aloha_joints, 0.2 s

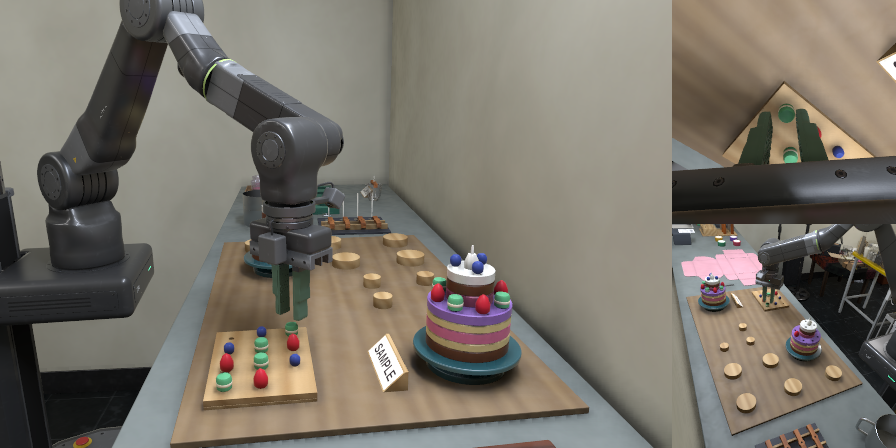R joints 43 52 63 0 65 94, 466 -466 61, 0 0 -100, 69 -73 -1, 23. Torso joints 449. Base. Camera 423 -1140 357, 15 96 -25, 99 -16 0
[0.747, 0.911, 1.095, 0.000, 1.139, 1.635, 0.21, 0.449, 0.000, 0.000, 0.000]

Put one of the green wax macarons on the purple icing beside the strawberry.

[0.746, 0.938, 1.105, 0.000, 1.101, 1.636, 0.24, 0.449, 0.000, 0.000, 0.000]
